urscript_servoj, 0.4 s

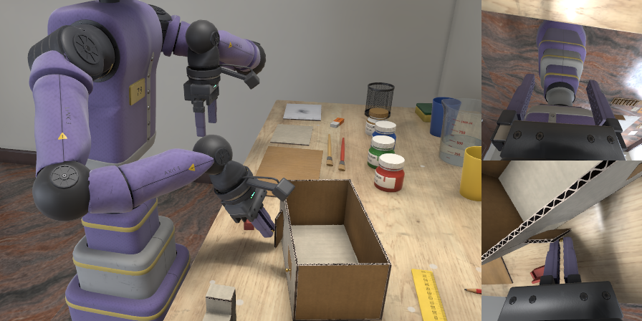R joints 35 53 -47 117 41 -66 67, 388 -157 803, 47 19 -86, -18 -93 -31, 5. L joints 76 20 -69 135 85 -113 110, 226 21 922, 0 0 -100, 0 -100 0, 68. Torso joints 310. Camera 493 -774 1246, -21 87 -44, 97 23 -2
servoj([0.6022, 0.9318, -0.8189, 2.0400, 0.7223, -1.1559, 1.1640]) # right
rq_move(237) # right
servoj([1.3217, 0.3547, -1.2022, 2.3630, 1.4886, -1.9753, 1.9275]) # left
rq_move(0) # left
set_torso([0.310])

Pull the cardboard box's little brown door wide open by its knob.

servoj([0.5878, 0.8215, -0.8015, 2.0891, 0.5773, -1.3882, 1.4907]) # right
rq_move(232) # right
